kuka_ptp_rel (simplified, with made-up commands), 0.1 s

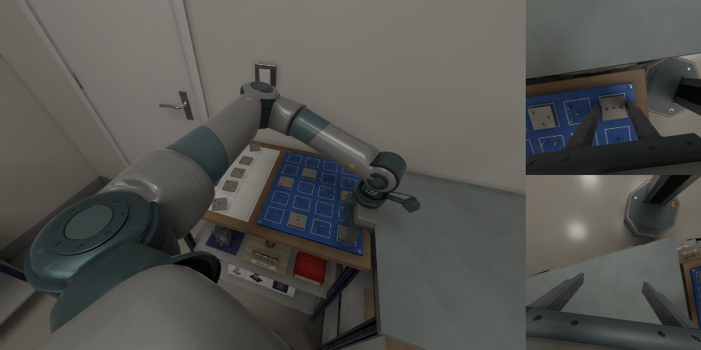R joints -30 135 29 114 123 -68 40, 519 -345 251, 0 0 -100, 0 100 0, 128. L joints 88 28 -100 114 -97 80 22, 516 81 25, 0 0 -100, -91 -42 0, 58. Torso joints 730. Base. Head 44 44. Camera 115 55 578, 51 49 -70, 69 -72 0

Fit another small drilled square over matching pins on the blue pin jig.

L: PTP_REL {A1 0.60, A2 0.11, A3 0.37, A4 0.42, A5 0.70, A6 0.41, A7 0.17}
L: GRIP(64.3)
